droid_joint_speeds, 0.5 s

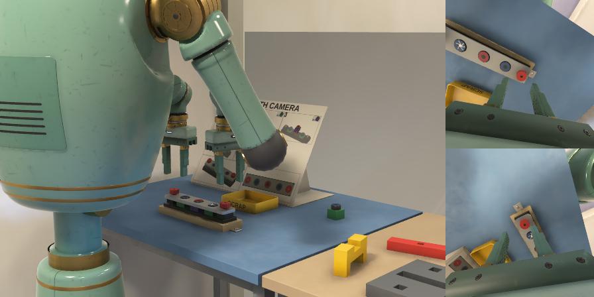R joints 18 25 -30 115 150 148 108, 359 -196 125, 0 -1 -100, -78 62 0, 44. L joints 53 4 -70 76 85 -115 -89, 434 -10 114, 0 0 -100, 18 98 0, 44. Torso joints 422. Base. Camera -1105 -790 496, 91 38 -18, 38 -92 -1

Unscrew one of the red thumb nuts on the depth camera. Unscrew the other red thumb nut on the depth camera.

[-0.03, -0.03, 0.02, -0.03, 0.00, -0.06, -0.03, 0.60, 0.00, 0.00, 0.00, 0.00, 0.00, -0.01, -0.01, 0.60, 0.000, 0.000, 0.000, 0.000]
